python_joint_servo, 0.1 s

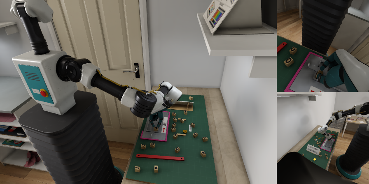R joints -14 68 92 101 -99 -93, 198 -477 66, -33 -7 -94, -17 98 -1, 3, tips 15 34 124, 16 60 125, 7 44 70, -10 41 63, -22 40 56. Torso joints 459. Base. Camera -534 -747 789, 76 38 -52, 40 -91 -9
arm.servo_j([-0.252, 1.192, 1.601, 1.771, -1.732, -1.622])
arm.gripper.move(0.003)
arm.move_thumb(0.015, 0.034, 0.124)
arm.move_index(0.016, 0.060, 0.125)
arm.move_middle(0.007, 0.044, 0.070)
arm.move_ring(-0.010, 0.041, 0.063)
arm.move_little(-0.022, 0.040, 0.056)
torso.move(0.459)
base.move(0.000, 0.000, 0.000)

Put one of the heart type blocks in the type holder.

arm.servo_j([-0.257, 1.204, 1.607, 1.784, -1.726, -1.619])
arm.gripper.move(0.005)
arm.move_thumb(0.015, 0.031, 0.124)
arm.move_index(0.016, 0.062, 0.125)
arm.move_middle(0.007, 0.043, 0.073)
arm.move_ring(-0.010, 0.040, 0.065)
arm.move_little(-0.021, 0.039, 0.060)
